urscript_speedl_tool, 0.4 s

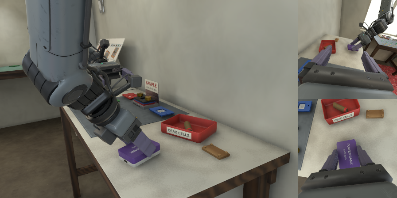R -35 247 495, 46 79 41, 67 0 -75, 59. L -104 133 708, 53 21 -82, -84 0 -55, 94. Base. Camera 277, -1 27 96, 100 5 0

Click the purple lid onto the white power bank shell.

speedl(in_tool([-0.001, -0.002, 0.001, -0.01, 0.00, 0.01]), a=5) # right
rq_move(51) # right
speedl(in_tool([0.000, 0.000, 0.000, 0.00, 0.00, 0.00]), a=5) # left
rq_move(0) # left
set_base([0.000, 0.000, 0.000])
